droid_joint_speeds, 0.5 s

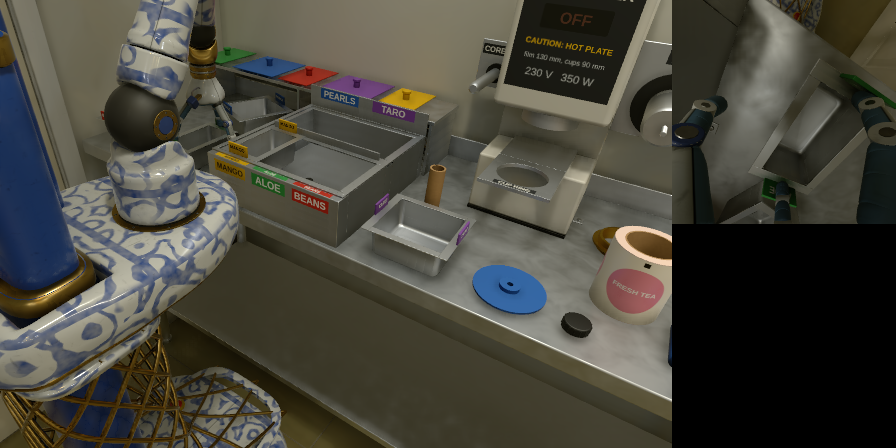R joints -3 28 36 120 -25 40 -34, 379 215 941, -1 0 -100, 0 100 0, 142, tips 0 -76 147, 75 42 144, -76 41 144. Torso joints 576. Base. Camera -368 -646 1425, 70 44 -56, 56 -83 5

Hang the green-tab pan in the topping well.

[0.29, -0.33, 0.28, 0.07, 0.37, 0.14, -0.36, 0.00, 0.000, 0.000, 0.000, 0.000, 0.000, 0.000, 0.000, 0.000, 0.000, 0.000, 0.000, 0.000, 0.000]
